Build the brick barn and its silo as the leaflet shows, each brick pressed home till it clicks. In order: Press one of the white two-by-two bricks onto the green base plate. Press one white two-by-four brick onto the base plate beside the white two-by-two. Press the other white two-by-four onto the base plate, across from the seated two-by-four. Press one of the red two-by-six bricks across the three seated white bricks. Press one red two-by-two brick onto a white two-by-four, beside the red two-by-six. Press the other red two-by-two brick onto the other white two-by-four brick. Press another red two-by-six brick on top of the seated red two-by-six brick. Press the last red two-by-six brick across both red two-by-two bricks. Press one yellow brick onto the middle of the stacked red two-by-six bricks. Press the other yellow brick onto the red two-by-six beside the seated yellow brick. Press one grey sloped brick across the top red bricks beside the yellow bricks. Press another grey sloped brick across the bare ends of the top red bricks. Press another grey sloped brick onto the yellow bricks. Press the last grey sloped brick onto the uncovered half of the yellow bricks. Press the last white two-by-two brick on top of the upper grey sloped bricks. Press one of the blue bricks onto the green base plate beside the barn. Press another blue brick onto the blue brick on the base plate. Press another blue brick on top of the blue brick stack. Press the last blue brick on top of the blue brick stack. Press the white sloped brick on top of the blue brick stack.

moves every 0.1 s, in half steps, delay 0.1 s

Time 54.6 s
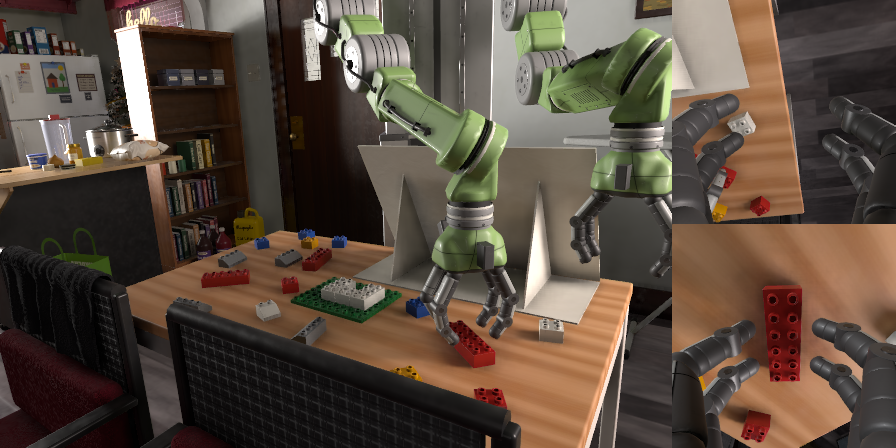C515 R544582405500600500598500521038t519474647i518527647m482528647r482473647e521486470 L600559409500600500569500428073t518544647i518455647m482456646r482544647e601497487

R499512502t500505500i500495500m500495500r500505500 L499500504
Rt500509496i500486495m500487495r500513495
Rt500521490i500469485m500470485r500530485
Rt500532483i500456473m500457474r500543474
hold
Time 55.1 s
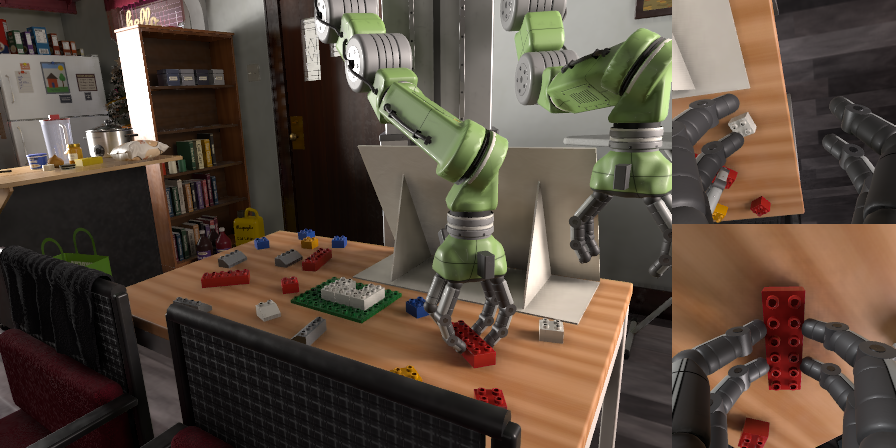C515 R545584405500600500598500521026t519480646i518521646m482521646r482479646e521486470 L600559410500600500569500428073t518544647i518455647m482456646r482544647e601497487

hold
R496482505
R493462511500496500500
R473448530500486500500
R448446552500474500500
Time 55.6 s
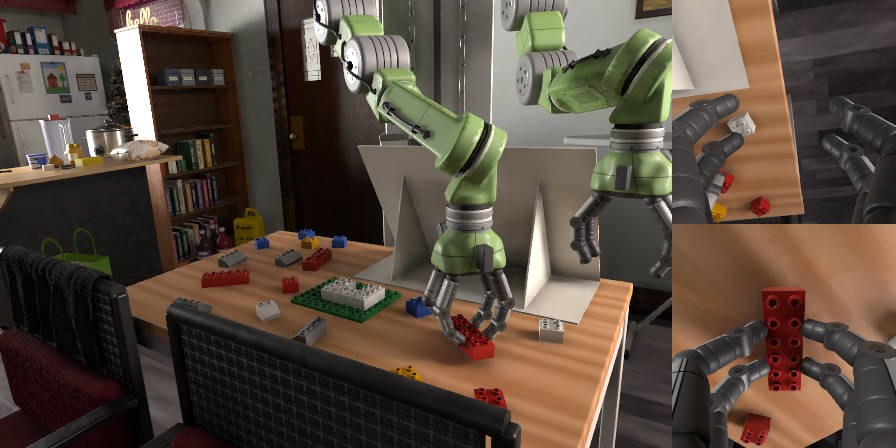C515 R544580405500600500597500523024t519480646i518521646m482520645r482480645e520487472 L600559409500600500569500428073t518544647i518455647m482456646r482544647e602497487

R430454574500464500500
R419464586500458500500
R415472593502458501500
R415474593502462501500
R415482591501462502500
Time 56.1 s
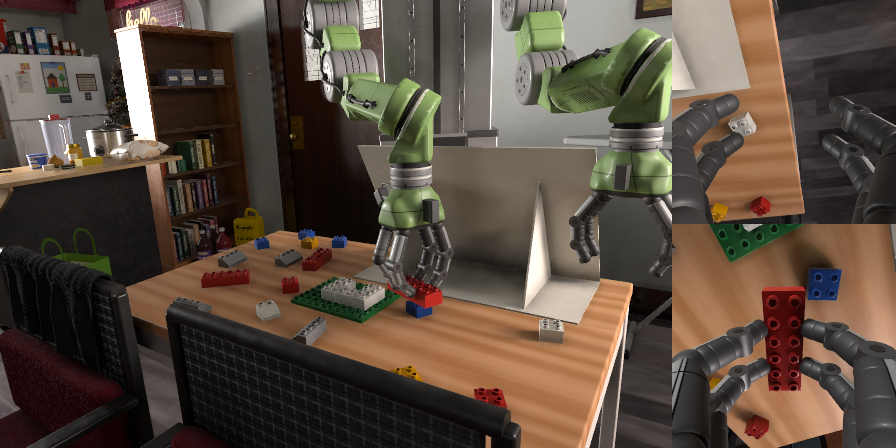C515 R526569424501600499585500552024t519480646i518521646m482520645r482480645e509490498 L599559410500600500569500428073t518544647i518455647m482456646r482544647e601497487

R418492589501462502500
R424508581501466502500
R435522569501470502500
R459534545501480502500
R482538522502490501500
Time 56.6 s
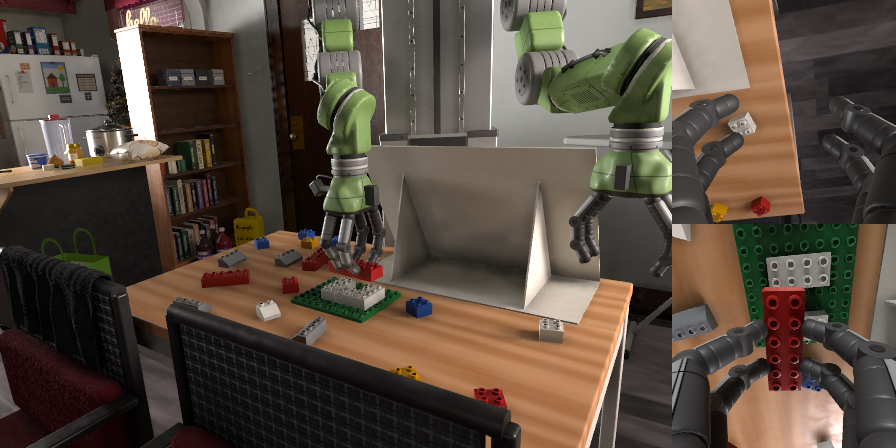C515 R505568445500600499564500577024t519480646i518521646m482520645r482480645e505488521 L599559410500600500569500428073t518544647i518455647m482456646r482544647e601497486

R494524509
hold
R499500502
hold
hold
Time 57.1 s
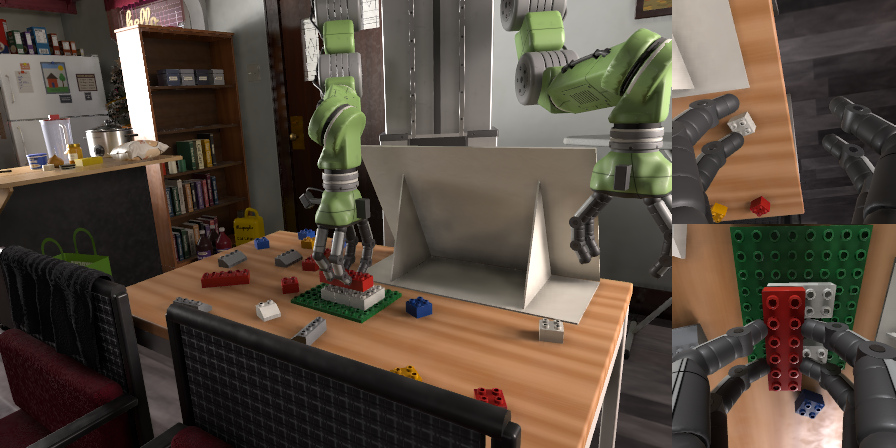C515 R502574448500600500561500579024t519480646i518521646m482520645r482480645e505489522 L599559409500600500569500428073t518544647i518455647m482456646r482544647e601497486

L499498502
hold
R502498501
hold
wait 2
R499506502
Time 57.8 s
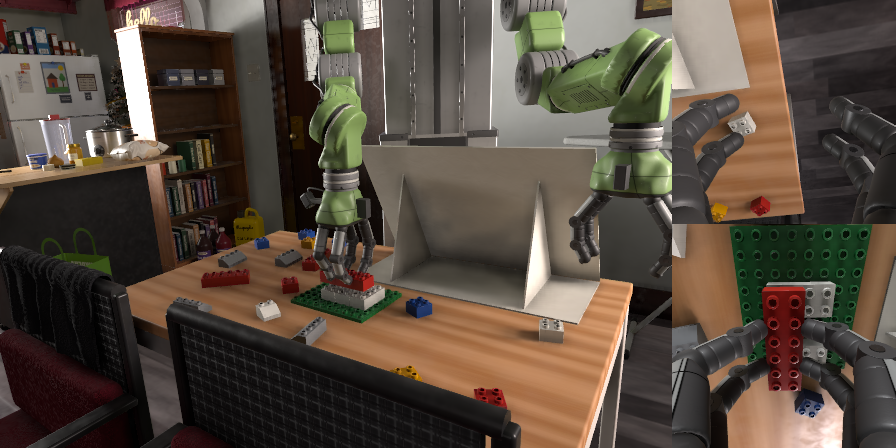C515 R503574448500600500561500579024t519480646i518521646m482520645r482480645e505489522 L599559409500600500569500428073t518544647i518455647m482456646r482544647e601497486

R499512502
R501512502
R501510502
R501514502
R501522504
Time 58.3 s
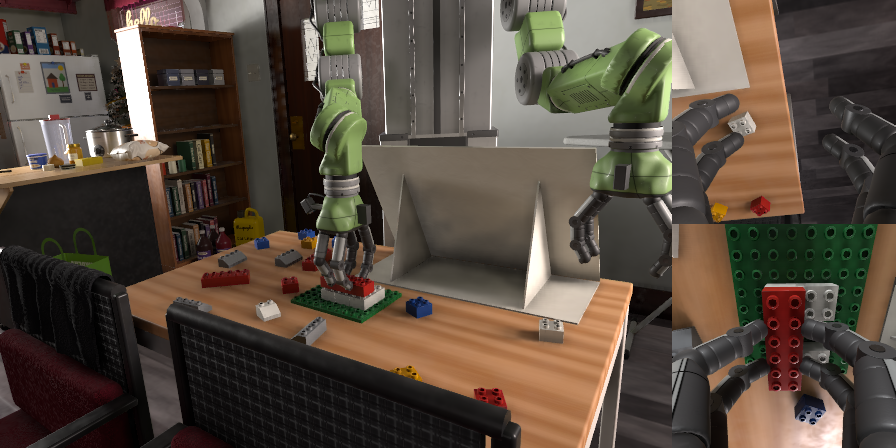C515 R503577448500600500561500579024t519480645i518521646m482521645r482480645e505490521 L599559409500600500569500428073t518544647i518455647m482456646r482544647e601497486

R500528508502500501500
R499534510
R501538513
R501542513504500499500
hold
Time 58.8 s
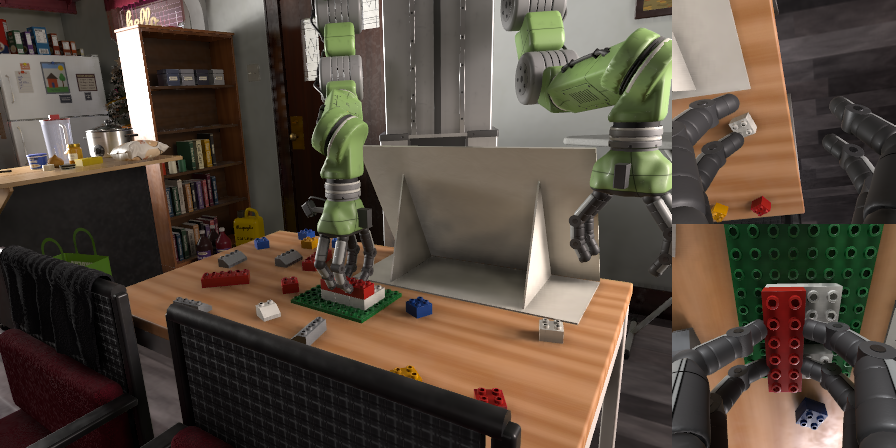C515 R503578448499600500561501579024t519481645i518521645m482520645r482480645e505490520 L600559410500600500569500428073t518544647i518455647m482456646r482544647e601496486

hold
R500522508t500523489i500466483m500467484r500533484 L510494494500498500500t500497500i500503500m500502500r500498500
R501510504502500499500t500508497i500487496m500488496r500512496e499496502 L525488492500496500500t500493500i500509500m500509500r500491500
R499504502500500500500t500499500i500500501m500500501r500501500e499492502 L540482490500496500500t500498500i500502500m500502500r500498500e504502493
R499500502i500501500m500501500r500499500 L549478488500496500500
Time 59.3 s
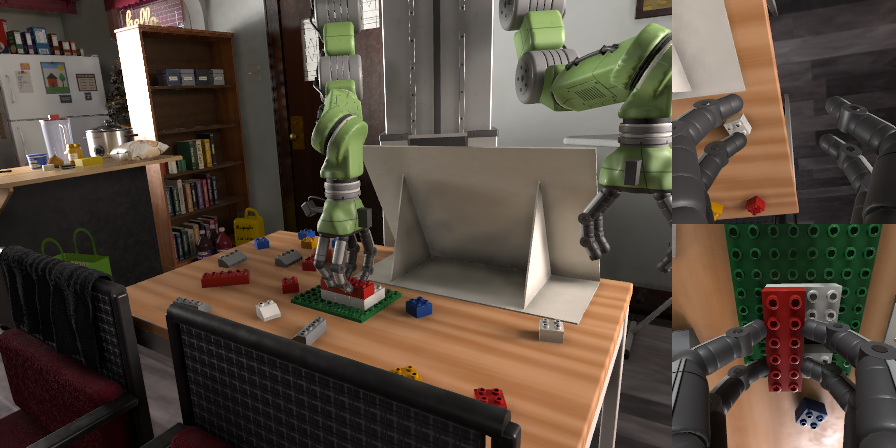C515 R503578448499600500561500579026t519480645i518522645m482521645r482479645e505490520 L603557409500600500571500429064t518540647i518460647m482460646r482539647e602496486

R501498502t500499500i500501500m500501500r500499500 L544478491500496500500
R502494501t500498500i500501500m500501500r500499500 L533482494
R500478500t500494500i500505500m500505500r500495500 L517492498501498498500
R499462502498496499500t500487501i500512501m500513501r500487501
R503456503500476500500t500483501i500516501m500517501r500482501 L499498502
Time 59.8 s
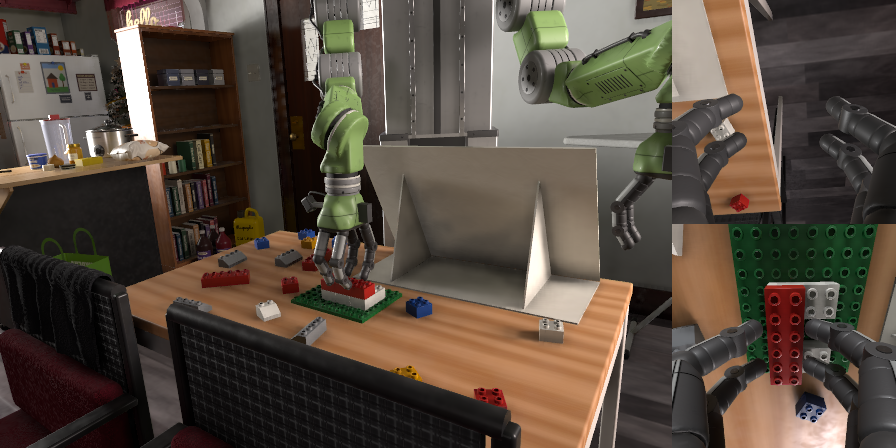C515 R503574448499600500561500580037t519474645i518527646m482526645r482475645e505489521 L612554407500600500573500431067t518542647i518458647m482459646r482541647e603496483

R507454498500454500500
R512458495500436500500i500507500
R516466494500426500500
R517470490502426501500i500502500
R517472490502432501500
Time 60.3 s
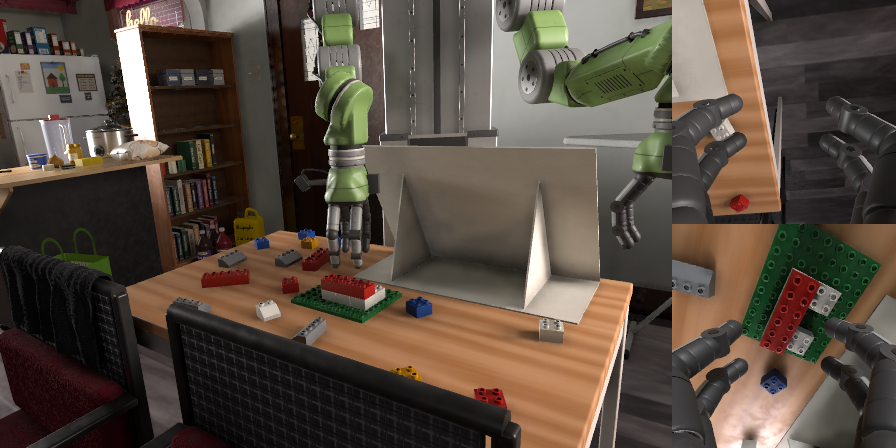C515 R506563447499600499513501599066t519459646i518541647m482541646r482459646e505485523 L612554407500600500573500431067t518542647i518458647m482459646r482541647e603496483

R513478491501450498500
R509486496501466498500
R504492499500484500500
hold
R499500502500500500500
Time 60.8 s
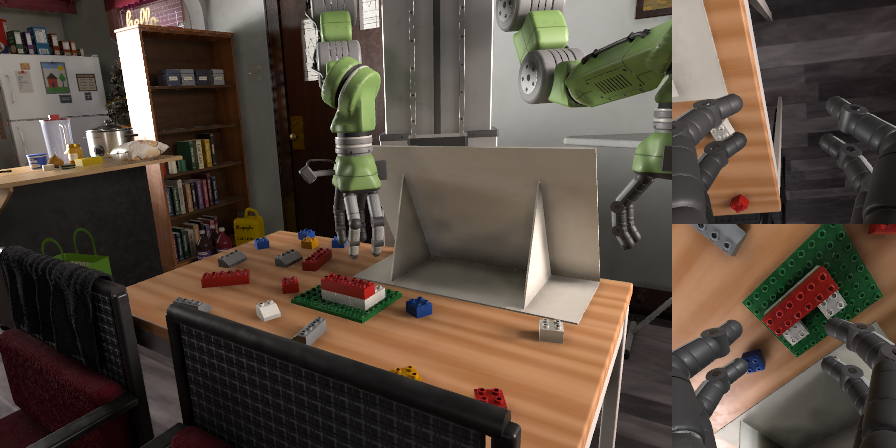C515 R508559445500600500479500598067t519459646i518542647m482541646r482459646e505483521 L612554407500600500573500431067t518542647i518458647m482459646r482541647e603496483

hold
B500500499
B501498493
B502496482
B503493469
B504491457
R496500501 B504489446
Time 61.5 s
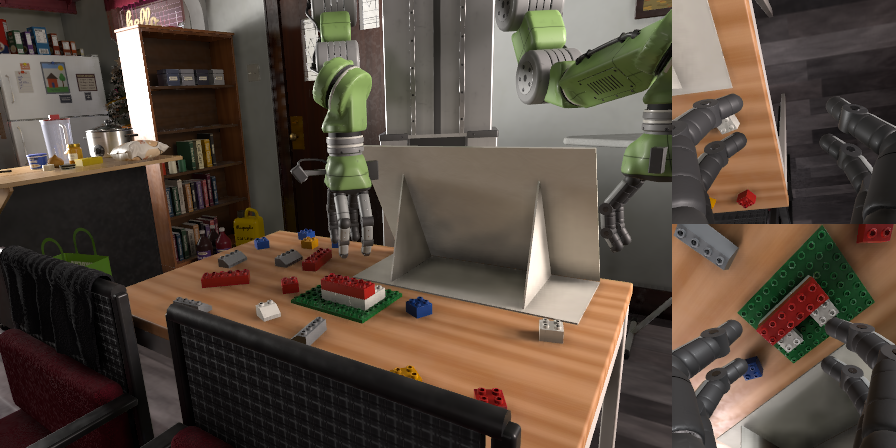C515 R501559448499600500485500599067t519459646i518542647m482541646r482459646e502483524 L602554403500600500568500427067t518542647i518458647m482459646r482541647e596496479

B505487437
B506485431
B506484427
B506484424
B506484424
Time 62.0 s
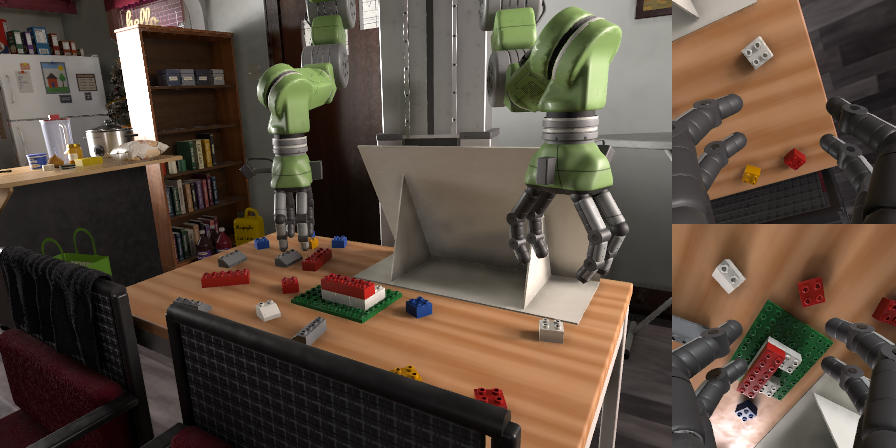C515 R478559461500600500508500600067t519459646i518542647m482541646r482459646e497483535 L567554395500600500550500413067t518542647i518458647m482459646r482541647e580496471

B506485427
B505486432
L503500503499500502500 B505487439
B504489448
B503492459
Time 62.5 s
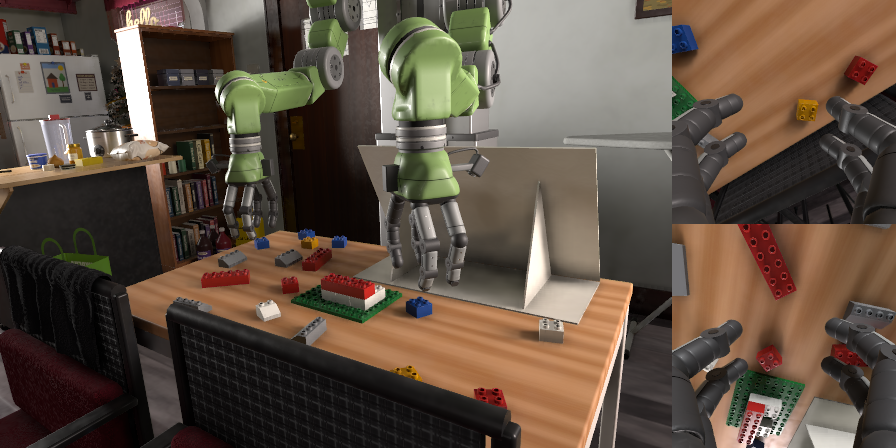C515 R455559485500600500536500593067t519459646i518542647m482541646r482459646e493483552 L521554397500600500523500403067t518542647i518458647m482459646r482541647e554496466

B502494471
B502497484
hold
L502500499
hold
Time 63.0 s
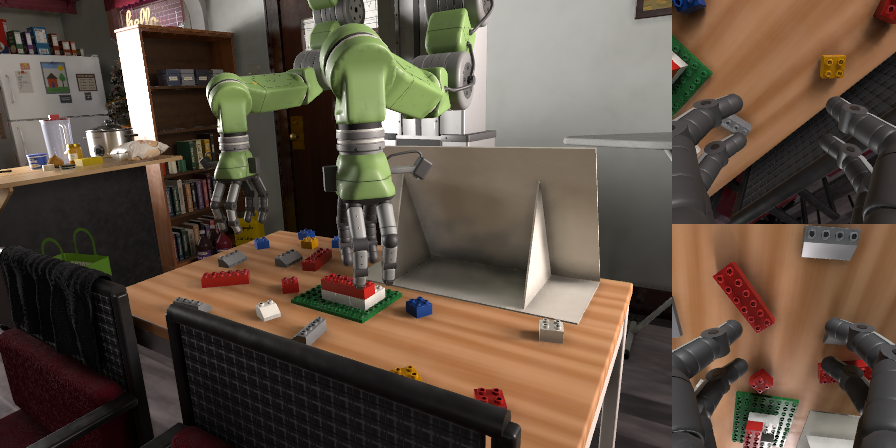C515 R450559493500600500543500591067t519459646i518542647m482541646r482459646e493483555 L509554400500600500516500401067t518542647i518458647m482459646r482541647e549496466

hold
hold
hold
L511506491500504500500
L526514474500508500500
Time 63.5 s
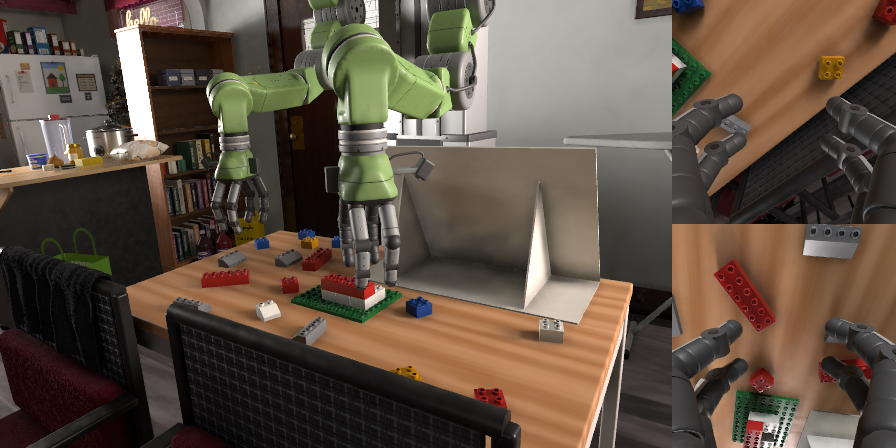C515 R450559492500600500542500591067t519459646i518542647m482541646r482459646e493483555 L510554400500600500516500401067t518542647i518458647m482459646r482541647e549496466

L546526452500512500500
L560536433500518500500
L572544420498524499500
L575546417498526499500
L574546421498524499500
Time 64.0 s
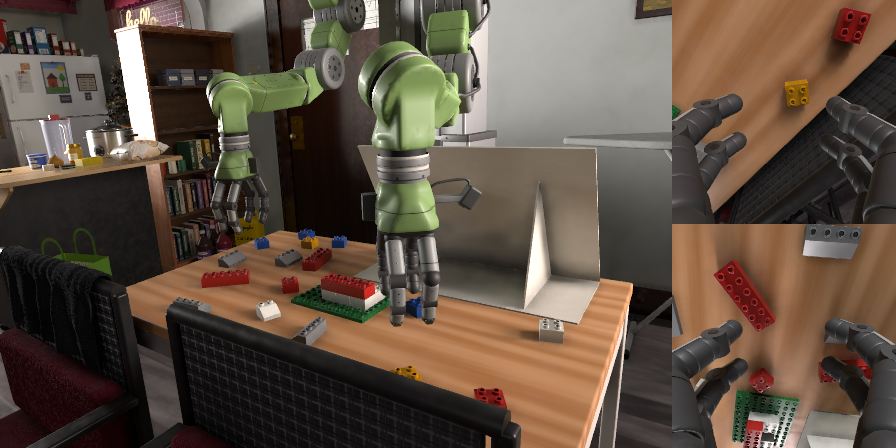C515 R450559492500600500542500591067t519459646i518542647m482541646r482459646e493483555 L525563383500600501499501400067t518542647i518458647m482458646r482541647e548497454

L567546431496520499500
L545546458496514499500
L522540481
L507524496498502499500
hold
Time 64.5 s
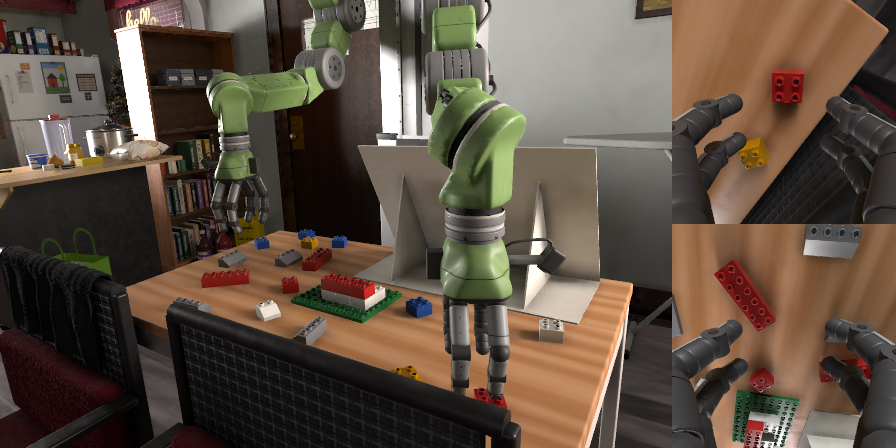C515 R450559492500600500542500591067t519459646i518542647m482541646r482459646e493483555 L537576371500600501486501401067t518542647i518458647m482458646r482541647e549497445

hold
hold
L500506500t500497500i500503500m500503500r500497500
L500516500t500492500i500508500m500508500r500492500
L500524500498500499500t500488500i500512500m500512500r500488500
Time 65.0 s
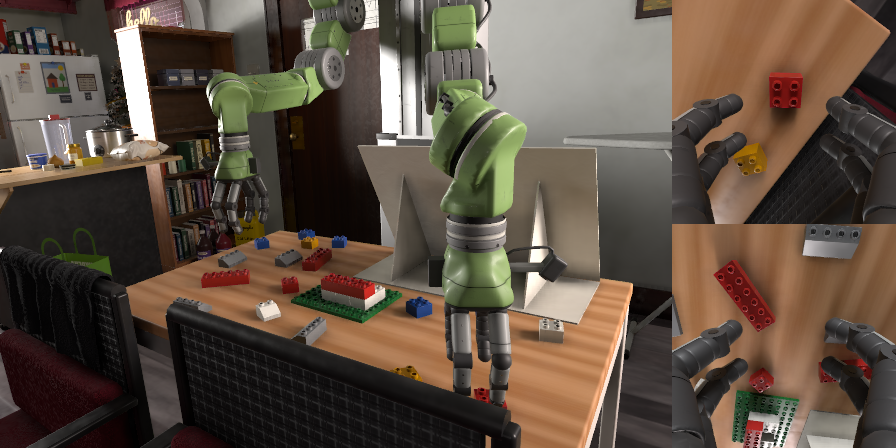C515 R450559492500600500542500591067t519459646i518542647m482541646r482459646e493483555 L537577371500600500486500401066t518541647i518459647m482459646r482541647e549497445

L500528500t500488500i500512500m500512500r500488500
L499526502t500488500i500512500m500512500r500488500
L499518502t500488500i500512500m500512500r500487500
L501510502t500489500i500512500m500512500r500488500
L501504502t500497499i500506498m500505499r500494498
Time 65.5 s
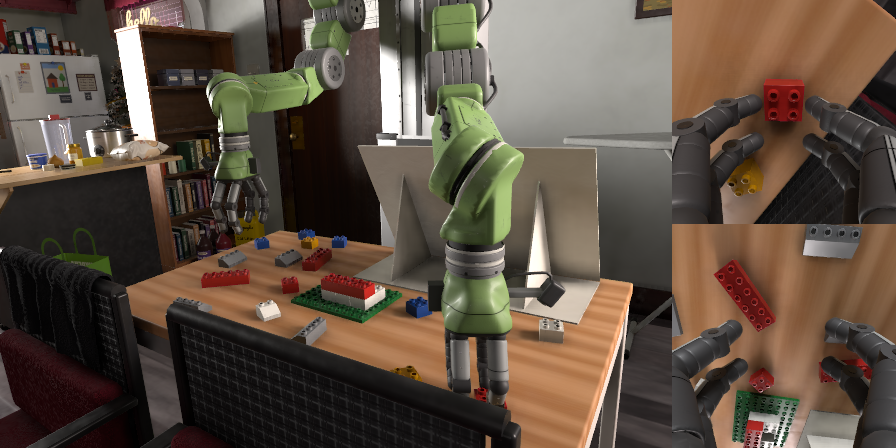C515 R450559492500600500542500591067t519459646i518542647m482541646r482459646e493483555 L537583370500600500486500401030t518522647i518476647m482476647r482523647e549497443

Lt500486494i500523491m500519492r500480491
Lt500474486i500538479m500533481r500467480
Lt500468482i500544473m500535477r500465477
Lt500469483m500525483r500475484
R501498502500498500500 L501496502t500467483i500546473m500527483r500474484
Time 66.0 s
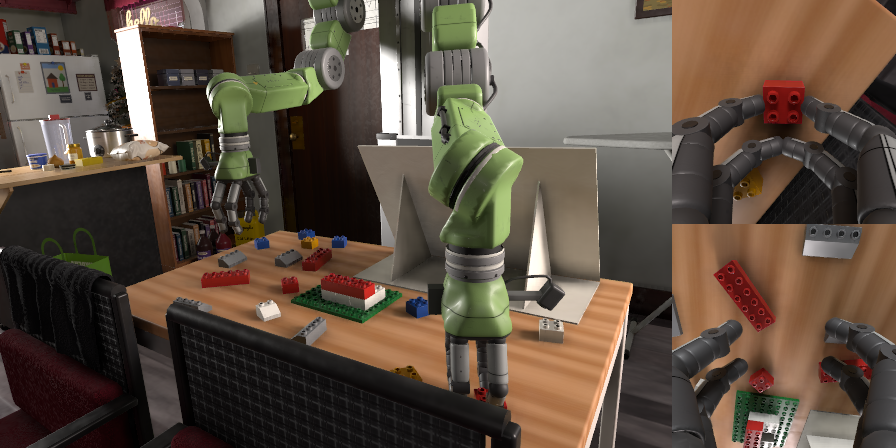C515 R450559492500600500542500591067t519459646i518542647m482541646r482459646e493483555 L537584370500600499486500401025t518519646i518479646m482494640r482504640e549497443

R508500502500488500500 L501478504
R518502501500472500500 L500456508500502500500t500468483r500474483
R532504498500452500500 L491436533500512500500
R540504497498434499500 L483422562500524500500
R547504494498420499500e504506518 L482422582500530500500
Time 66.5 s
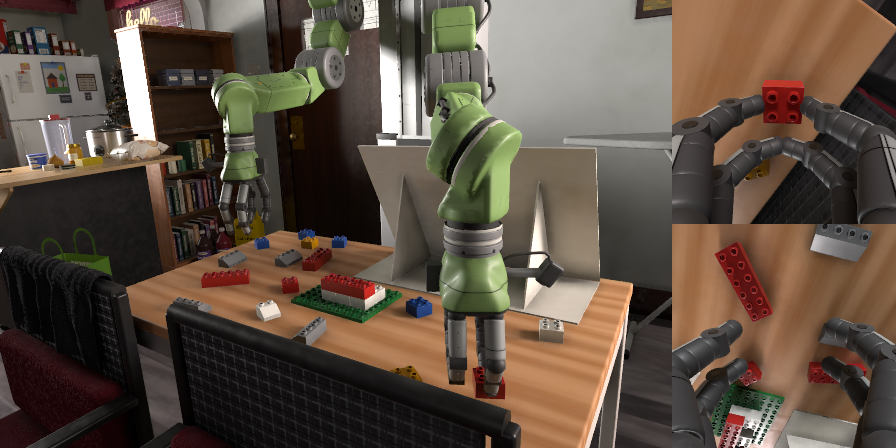C515 R454560492500600501523499597067t519459646i518542647m482541646r482459646e494482556 L536576373500600499483499402024t518519646i518478646m482494641r482504640e549498448

R553506496500414500500e501516519 L484430589500532500500
R551506495500418500500e500512516 L488448573502528501500e507500543
R545506496499426498500 L493466550502520501500e508506538
R535504495499444498500 L498484524502510501500
R522502496501462498500
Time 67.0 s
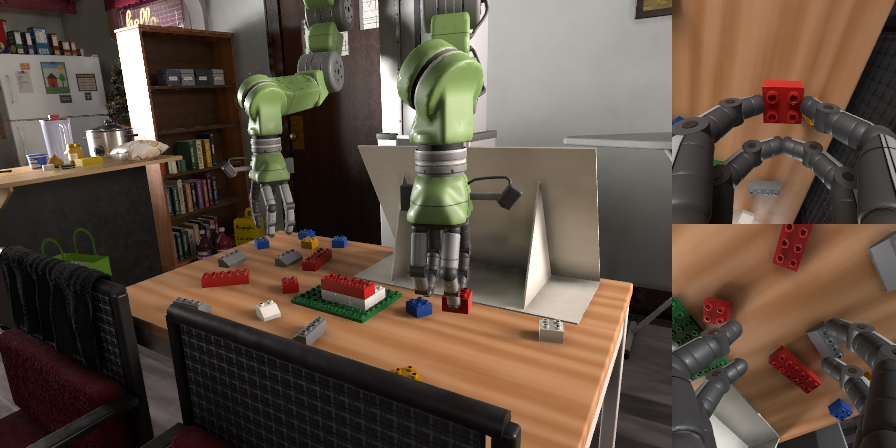C515 R467561490499600500451500587067t519459646i518542647m482541646r482459646e494484561 L532560392500600499459499409024t518519646i518478646m482494641r482504640e552499467

R511500497500480500500
R504500499
hold
hold
hold
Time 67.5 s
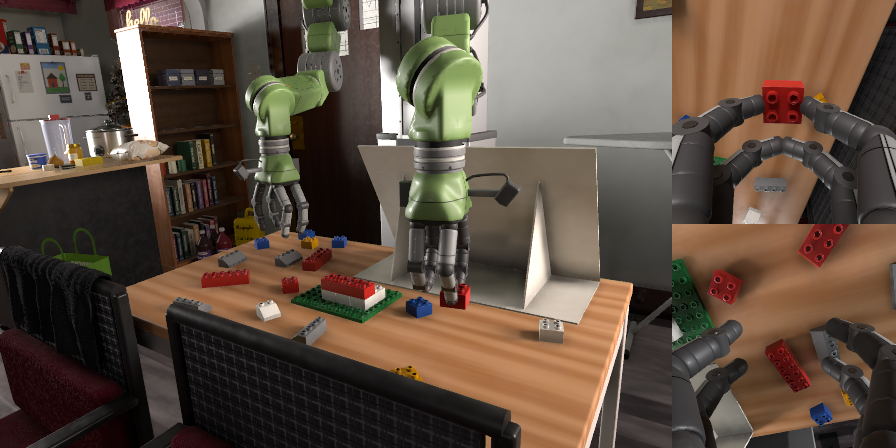C515 R470562490500600500436500577067t519459646i518542647m482541646r482459646e493484562 L532559392500600500458500409024t518519646i518478646m482494641r482504640e552499467

hold
B502499505
B506496519
B513492537
B518489551
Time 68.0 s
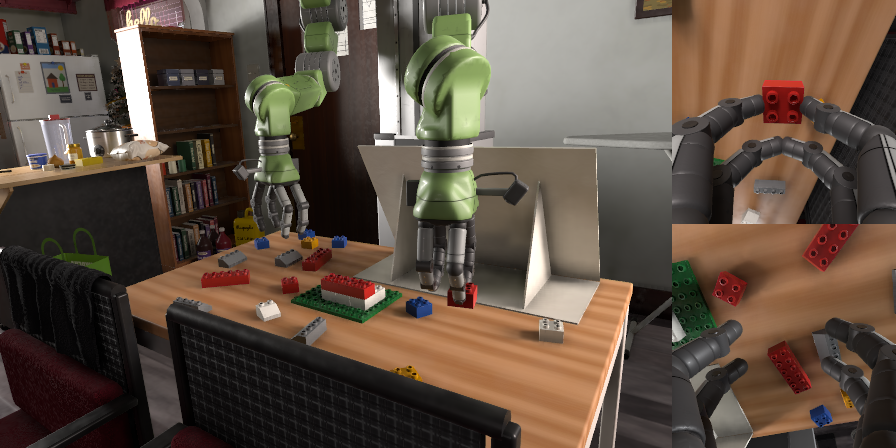C515 R470562487499600500433500574067t519459646i518542647m482541646r482459646e491484561 L536559392500600500461500408024t518519646i518478646m482494641r482504640e552499467

L494500500 B520488557
R494502500501500498500 B518488553
B514491541
B508495522
hold
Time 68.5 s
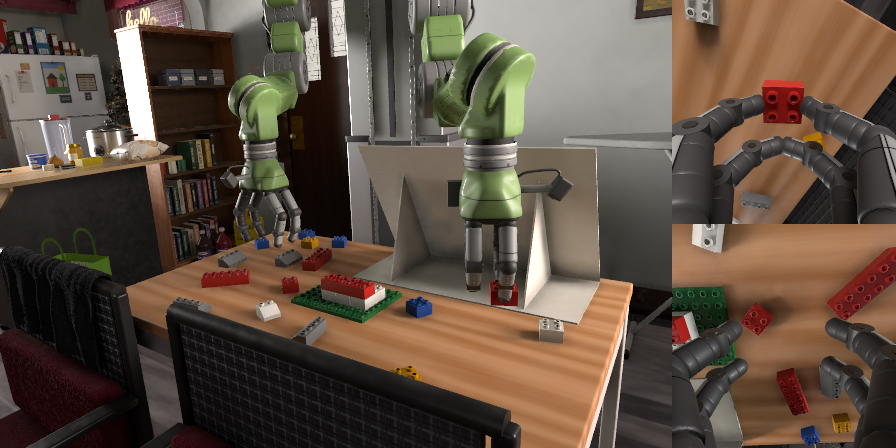C515 R466562473501600500421500561067t519459646i518542647m482541646r482459646e474484548 L548559392500600500479500402024t518519645i518478646m482494641r482504640e552499469

hold
hold
hold
hold
hold
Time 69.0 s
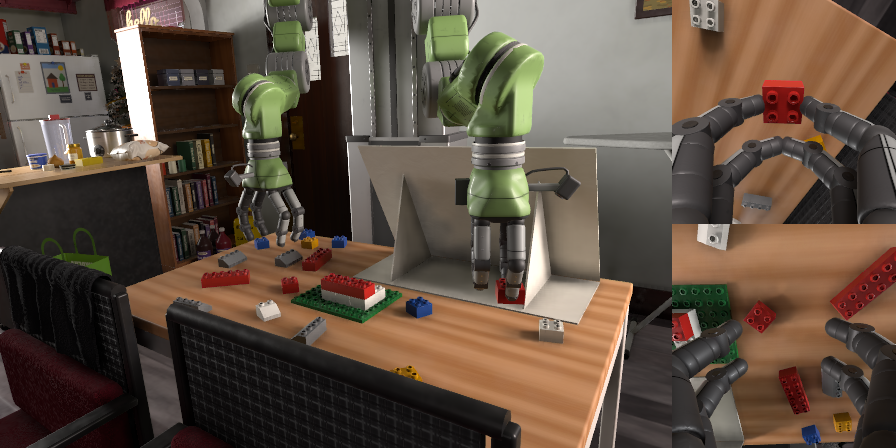C515 R467562473500600500421500561067t519459646i518542647m482541646r482459646e474484548 L549559392500600500479500402024t518519645i518478646m482494641r482504640e552499469

hold
hold
hold
L501498502500498500500
L495496505500490500500
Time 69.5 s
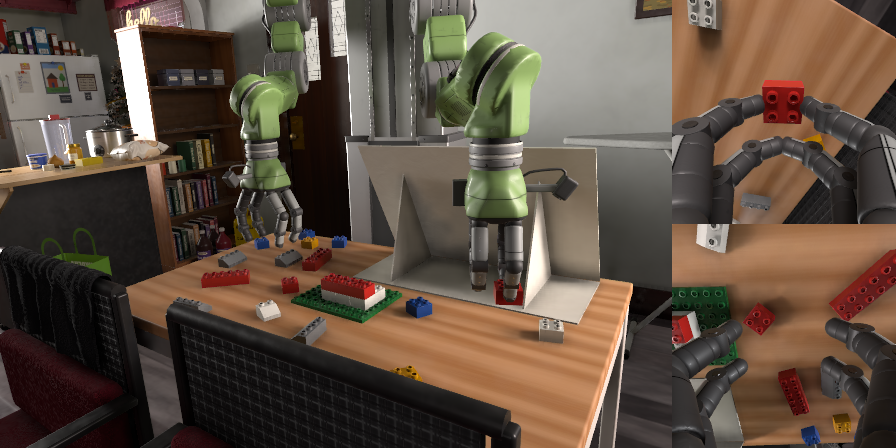C515 R467562473500600500421500561067t519459646i518542647m482541646r482459646e474484548 L549559392500600500479500402024t518519645i518478646m482494641r482504640e552499469

L483496508500480500500
L472494511500464500500
L465492513500452500500
L460494518500442500500
L456496517500438500500
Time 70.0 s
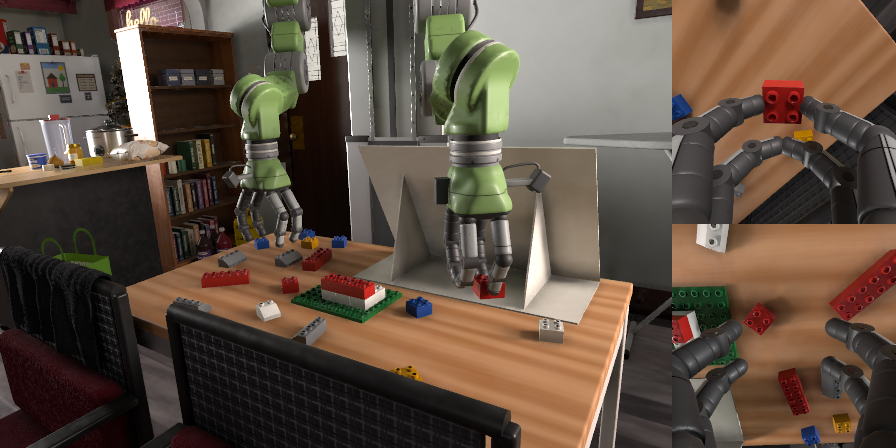C515 R467562473500600500421500561067t519459646i518542647m482541646r482459646e474484548 L541558394501600500515500401024t518519645i518478646m482494641r482504640e551498471

L455498519499436502500
L455500519499436502500
L455506519500436500500
L457512519500436500500
L463512523499434502500
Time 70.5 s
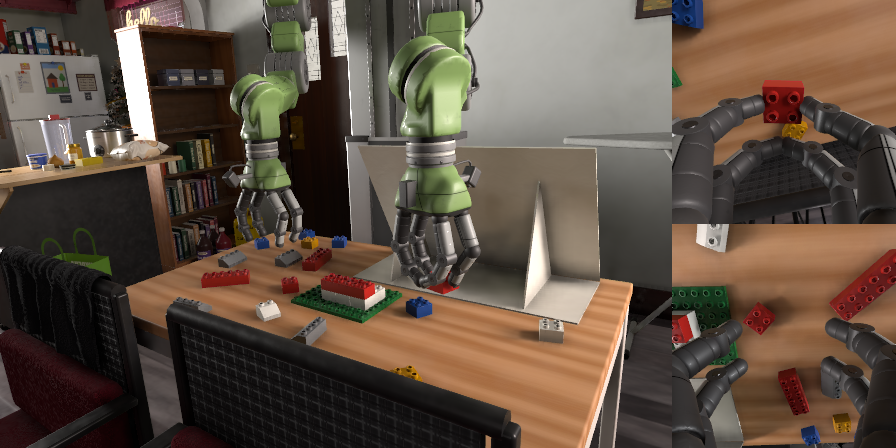C515 R467562473500600500421500561067t519459646i518542647m482541646r482459646e474484548 L530559399501600500564499423024t518519645i518478646m482494641r482504640e551497473

L467510528499434502500
L471508531499434502500
L474506534499434502500
L478506535501432502500
L480504536501432502500
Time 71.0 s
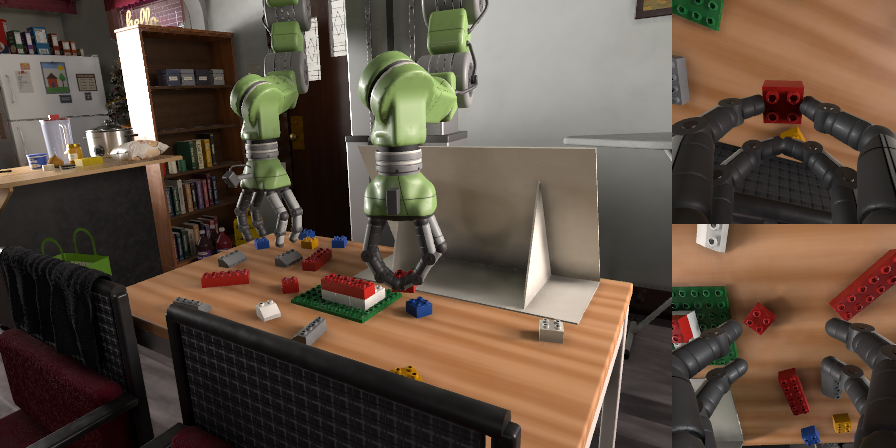C515 R467562473500600500421500561067t519459646i518542647m482541646r482459646e474484548 L521562406500600499597499475024t518519645i518478646m482494641r482504640e552496477

L481504538500434500500
L481504538500434500500i500547472
L483504539500432500500
L485502539499432502500
L489502541501434502500
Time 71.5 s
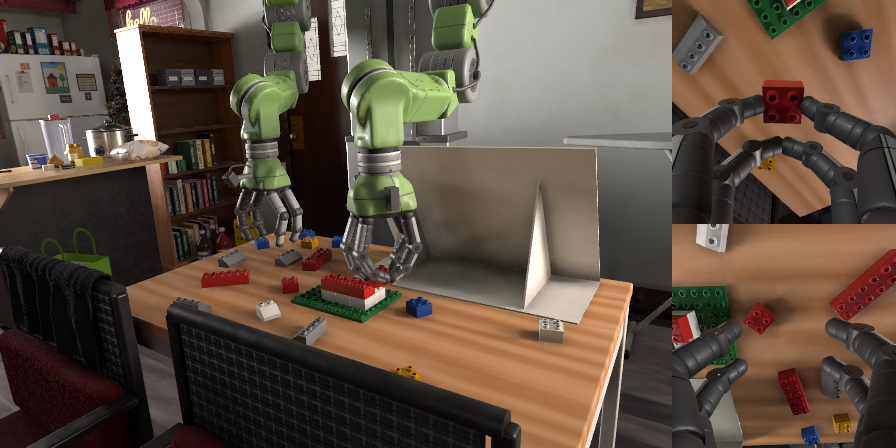C515 R467562473500600500421500561067t519459646i518542647m482541646r482459646e474484548 L516563416501600499593500537024t518519646i518478646m482494641r482504640e555494482

L489502541501434502500
L491504541500434500500e519496520
L495504542500432500500e521496520
L499504543500432500500e524494519
L499504543500432500500
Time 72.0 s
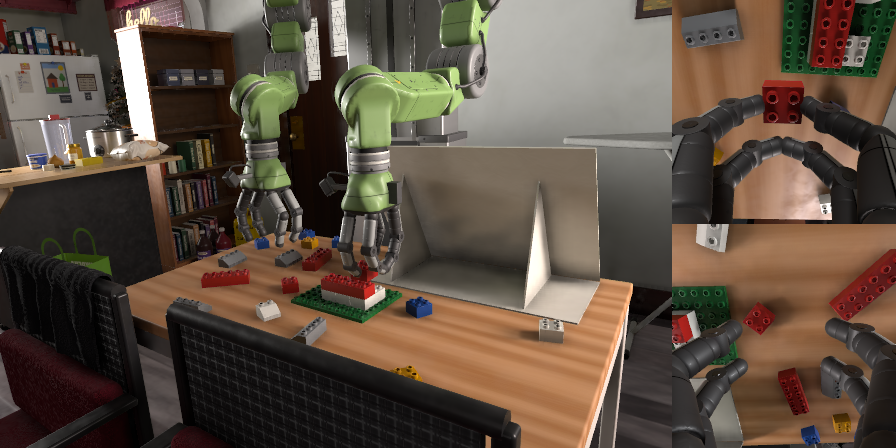C515 R467562473500600500421500561067t519459646i518542647m482541646r482459646e474484548 L513564429500600499548500588024t518519646i518478646m482494641r482504640e561491488

L501504544501434502500
L504504545501434502500
L508504546500432500500
L509504544500432500500
L511504544500434500500
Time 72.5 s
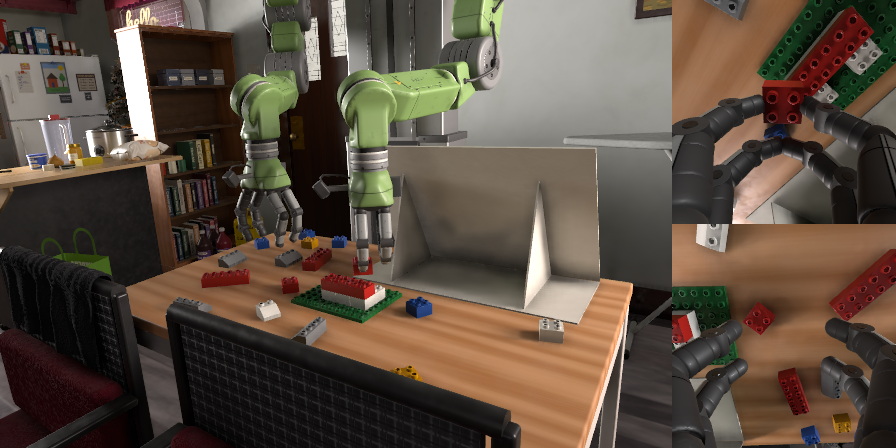C515 R467562473500600500421500561067t519459646i518542647m482541646r482459646e474484548 L514565439500600499494501600024t518519646i518478646m482494641r482504640e567489492

Re500498500 L513506545500436500500e536498514
L513510545502436501500
L513512543502436501500
L510516538500440500500
L509524536500448500500
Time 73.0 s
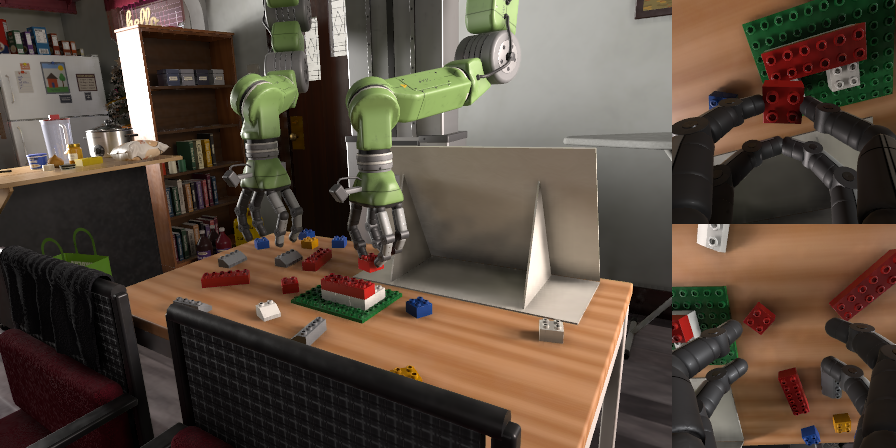C515 R467562473500600500421500561067t519459646i518542647m482541646r482459646e474484548 L517567451500600500438500579024t518519646i518478646m482494641r482504640e576486495

L508530525500464500500
L505532514499480502500
L500520506499492502500
hold
L500500500500500500500
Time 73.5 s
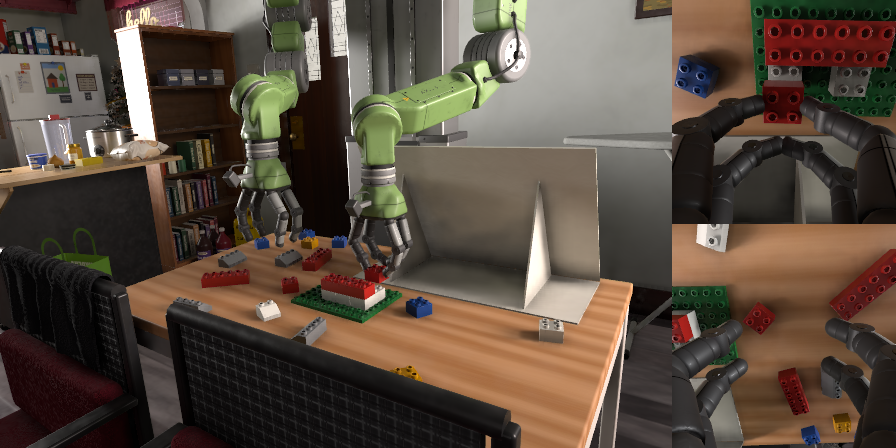C515 R467562473500600500421500561067t519459646i518542647m482541646r482459646e474484548 L519574456500600500422500562024t518519646i518478646m482494641r482504640e580486494

L500500500
L498500499
L493502494500498500500
L489506489
Re500498500 L489508489e488516497
L491506494e492516498
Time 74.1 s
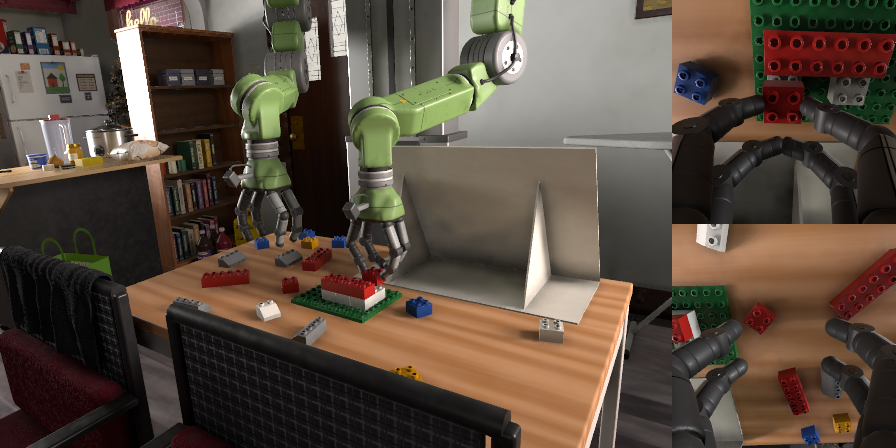C515 R467562473500600500421500561067t519459646i518542647m482541646r482459646e474484548 L517575454500600500421500561024t518519646i518478646m482494641r482504640e579487494

L497506497
L500506500
L502512501
L501518502502500499500
L503518503
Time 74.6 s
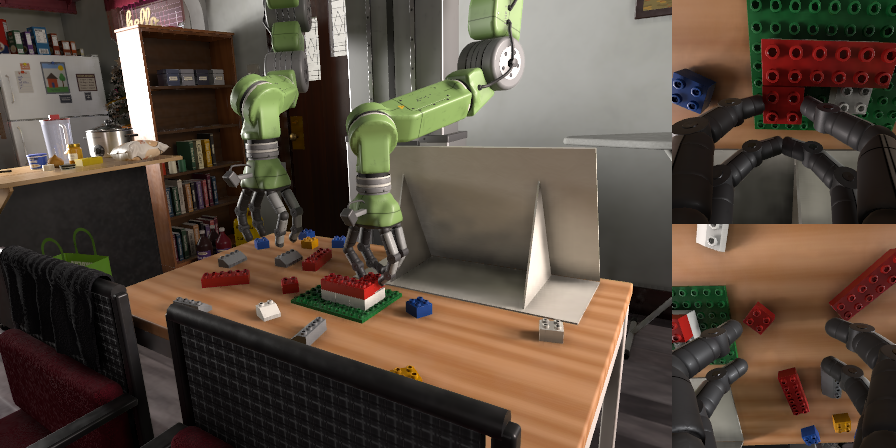C515 R467562473500600500421500561067t519459646i518542647m482541646r482459646e474484548 L516577453500600500421500561024t518519645i518478646m482494641r482504640e577489493

L505520504503500497500
hold
hold
L504510501502500501500t500475488i500537482m500522487r500479487
R501498498 L502504501t500491497i500514496m500508496r500492496
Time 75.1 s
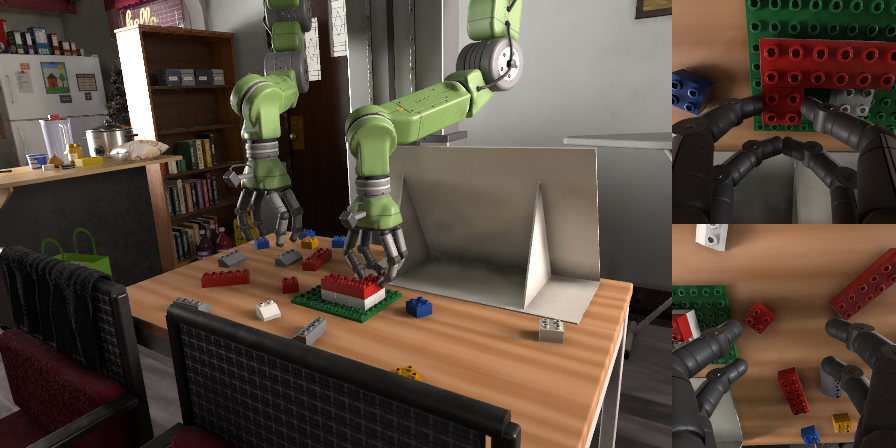C515 R467562474500600500421500561067t519459646i518542647m482541646r482459646e474484548 L516578454500600500421500561024t518518645i518478646m482494641r482504640e577489493

R502500499500492500500 L500502500500498500500t500501500i500500501m500500501r500500501
R504506499500484500500 L499500502t500501500i500499500m500499500r500501500
R510510501500474500500 Lt500501500i500499500m500499500r500501500
R514514502500462500500 L500494500t500501500i500499500m500499499r500502499
R516520502500450500500 L500478500t500505500i500495500m500492501r500508501
